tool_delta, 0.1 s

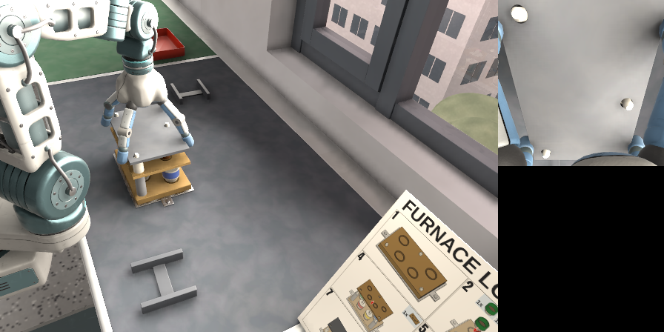R -200 547 748, 0 100 0, 96 0 -29, 160, tips 0 -104 150, 105 0 150, 0 104 151, -105 0 150. Base. Camera 667, 4 64 76, 100 -6 0

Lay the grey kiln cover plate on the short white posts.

R500500501501501500500t500510505i483503508m501481508r515503507 B500500500
